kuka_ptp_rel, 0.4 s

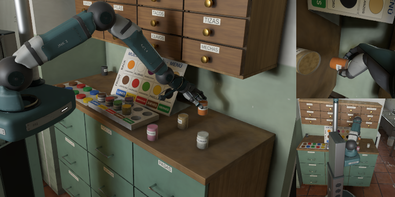R joints -55 55 85 -17 -60, 494 593 948, 71 12 -69, -16 99 0, 37, tips 15 22 124, 21 75 125, 4 75 125. Torso joints 708. Base. Camera 893 -644 1500, -44 81 -38, 88 47 0

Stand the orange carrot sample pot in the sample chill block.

PTP_REL {A1 -6.61, A2 -8.34, A3 13.80, A4 -5.10, A5 -0.33}
GRIP(22.4)
SET_thumb({thumb_x -0.8, thumb_y -5.3, thumb_z 3.1})
SET_index({index_x 0.5, index_y 4.0, index_z 2.1})
SET_middle({middle_x 0.0, middle_y 3.5, middle_z 0.9})
